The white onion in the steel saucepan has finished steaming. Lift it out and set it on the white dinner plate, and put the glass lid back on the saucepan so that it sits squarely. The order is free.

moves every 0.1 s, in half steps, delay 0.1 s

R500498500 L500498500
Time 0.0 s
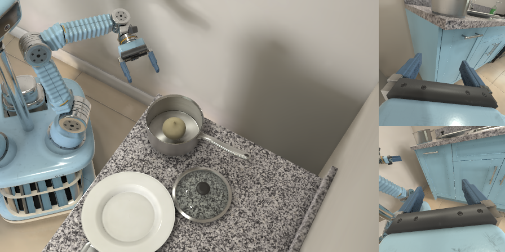C559 R330893434598517493493501400094e283887517 L484895525542520412410506458094e388884541

R500494500 L500494500
R500482500e500484500 L500482500e500484500
R500464500e500466500 L500466500e500466500
R501448502e500452500 L501448502e500452500
R501440502e500450500 L501440502e500450500
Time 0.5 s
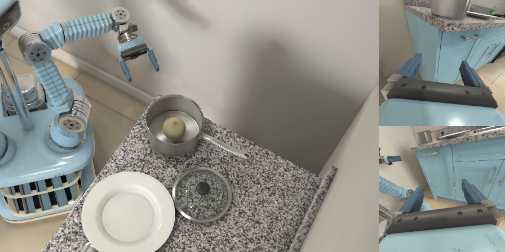C559 R330890434598517493493501400094e283885517 L484892525542520412409506458094e388881541

R503438501e500450500 L500438500e500450500
R502442499e499450498 L502444499e500450500
R500450500e500452500 L502450499e500452500
R500452500e500452500 L500452500e500452500
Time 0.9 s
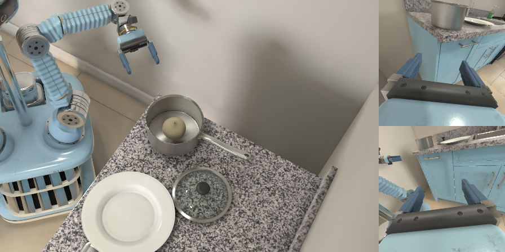C559 R330879434598517493493501400094e283875517 L484881525542520412410506458094e388872541

R500452500e500452500 L500452500e500452500
R500452500e500452500 L500452500e500452500
R500458500e500452500 L501458502e500452500
R500470500e500460500 L500472500e500460500
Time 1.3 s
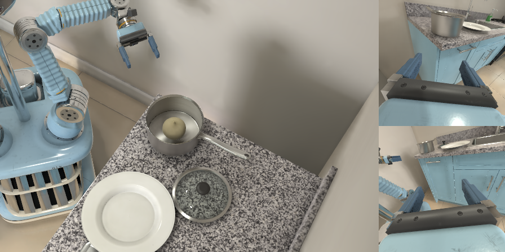C559 R330871434598517493493501400094e283866517 L484872525542520412409506458094e388863541

hold
hold
hold
hold
